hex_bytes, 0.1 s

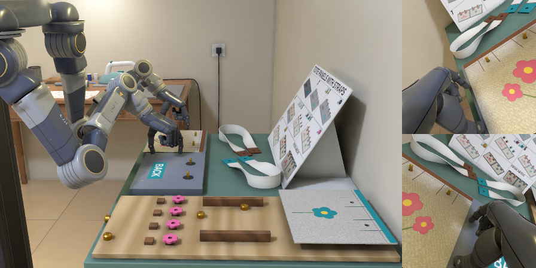R -113 440 1223, 2 100 10, 100 -1 -6, 47, tips 15 4 124, 15 89 126, 6 44 74, -10 40 66, -21 39 59. L -99 439 1476, 1 99 -11, -100 2 6, 47, tips 15 -5 125, 15 -89 125, 7 -44 74, -9 -41 66, -21 -39 59. Base. Camera 473, 0 30 95, 100 1 0

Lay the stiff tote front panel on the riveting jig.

80C80378580080080081380080080080080080080080080080080080080080080080C7FE787800800800839800800800800800800800800800800800800800800800800800800
